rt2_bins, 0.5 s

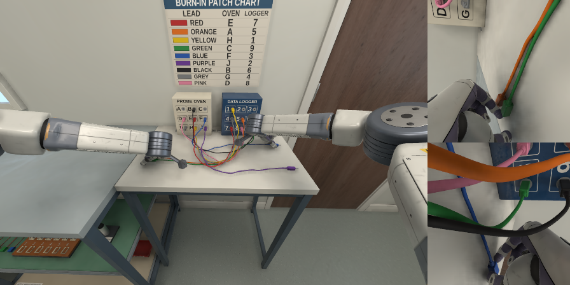R 696 -285 13, -4 -71 -71, 100 -5 0, 7, tips 15 31 124, 15 62 125, 6 44 74, -10 41 66, -21 40 59. L 581 281 15, 2 71 -70, -100 3 0, 10, tips 15 -29 124, 15 -64 125, 7 -44 74, -10 -40 66, -22 -40 59. Base. Head 0 34. Camera 137 0 400, 83 0 -56, 0 -100 0

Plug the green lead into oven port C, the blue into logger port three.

0 128 128 128 128 128 128 236 128 128 128 128 128 128 128 128 128 128 128 128 128 128 128 140 127 127 128 128 128 227 128 128 128 127 128 128 128 128 128 128 128 128 128 128 128 128 128 128 128 128
